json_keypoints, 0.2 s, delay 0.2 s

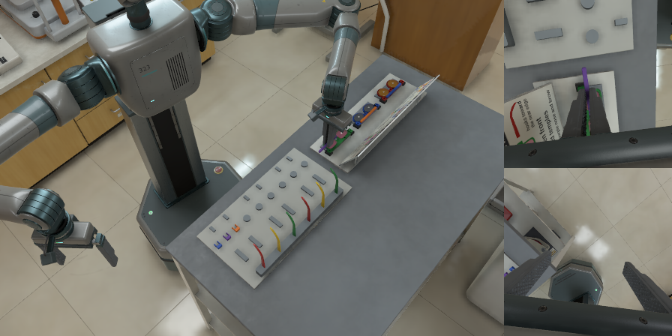R 502 -468 266, 0 1 -100, -64 -77 0, 128. L 491 376 64, -1 -1 -100, -99 -17 1, 6. Base. Camera 1180 -359 1316, -50 30 -81, 59 80 -7
{"right": {"points": [502.4, -468.7, 386.2, 550.0, -411.3, 266.6, 454.8, -524.7, 265.9]}, "left": {"points": [491.9, 376.6, 183.9, 478.0, 373.5, 64.0, 504.0, 377.9, 63.8]}, "base": [0.0, 0.0, 0.000]}

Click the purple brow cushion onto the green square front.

{"right": {"points": [502.6, -468.7, 386.3, 550.1, -411.3, 266.6, 454.9, -524.6, 265.9]}, "left": {"points": [495.6, 437.1, 166.9, 485.3, 435.2, 46.9, 505.1, 438.6, 46.9]}, "base": [-0.1, -0.1, 0.000]}
